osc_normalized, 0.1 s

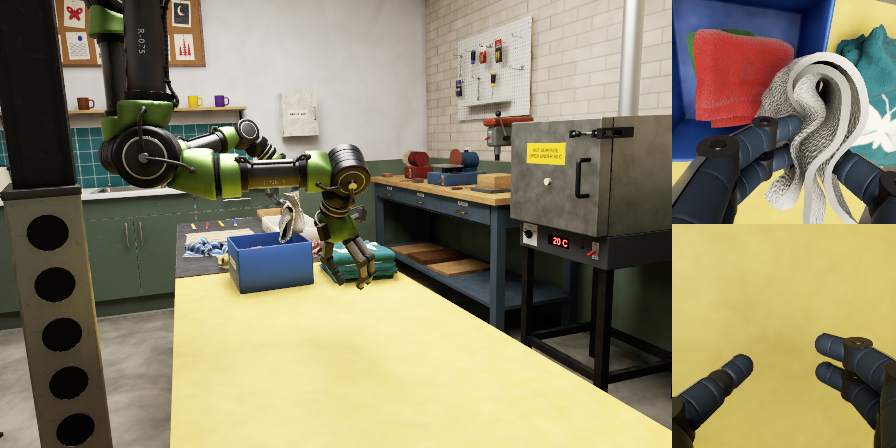R 403 -264 942, 24 -5 -97, 28 -95 12, 45, tips 0 -31 146, 12 31 146, -12 30 147. L 498 279 1035, 14 -3 -99, 97 -17 15, 2, tips 0 24 143, 12 4 145, -12 4 144. Base. Camera -110 -1109 1227, 49 86 -17, 86 -50 -4

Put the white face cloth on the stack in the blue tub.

[0.000, 0.000, 0.000, 0.000, 0.000, 0.000, 0.29, 0.000, 0.000, 0.000, 0.000, 0.000, 0.000, 0.000, 0.000, 0.000, 0.003, -0.002, -0.018, -0.013, -0.064, 0.004, 1.00, 0.000, 0.000, 0.000, 0.000, 0.000, 0.000, 0.000, 0.000, 0.000, 0.000, 0.000, 0.000]
